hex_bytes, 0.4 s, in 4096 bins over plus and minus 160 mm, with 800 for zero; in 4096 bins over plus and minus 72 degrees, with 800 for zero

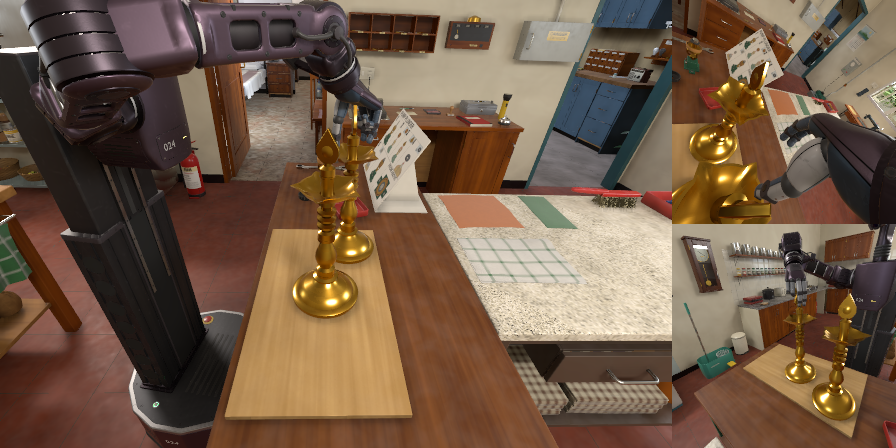R 38 189 576, -1 100 0, 74 1 67, 63, tips 17 2 105, 20 77 105, 5 78 105, -8 34 55, -18 33 50. Base. Camera 1395, 2 55 84, 100 -3 0

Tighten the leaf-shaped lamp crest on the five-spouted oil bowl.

8BA6A980780080277C3907E28047FD800800800800800800800800800800800800800800800
